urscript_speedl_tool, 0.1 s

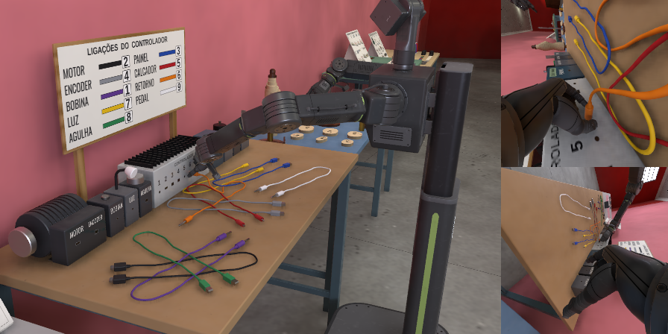R 259 482 2166, -55 82 18, -31 0 -95, 61, tips 13 -11 103, 13 89 104, 5 37 63, -9 34 56, -18 33 50. L -175 604 1668, -65 69 33, -44 2 -90, 18, tips 13 -18 105, 13 -60 106, 6 -36 61, -9 -34 53, -18 -33 47. Base. Camera 652, 1 33 94, 100 -2 0

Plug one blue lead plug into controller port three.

speedl(in_tool([0.000, 0.000, 0.000, 0.00, 0.00, 0.00]), a=5) # right
rq_move(63) # right
set_thumb([0.000, 0.000, 0.000]) # right
set_index([0.000, 0.000, 0.000]) # right
set_middle([0.000, 0.000, 0.000]) # right
set_ring([0.000, 0.000, 0.000]) # right
set_little([0.000, 0.000, 0.000]) # right
speedl(in_tool([-0.018, -0.002, -0.064, 0.00, 0.00, 0.00]), a=5) # left
rq_move(199) # left
set_thumb([0.000, 0.000, 0.000]) # left
set_index([0.000, 0.000, 0.000]) # left
set_middle([0.000, 0.000, 0.000]) # left
set_ring([-0.001, -0.001, 0.009]) # left
set_little([0.000, 0.000, 0.000]) # left
set_base([0.000, 0.000, 0.00])
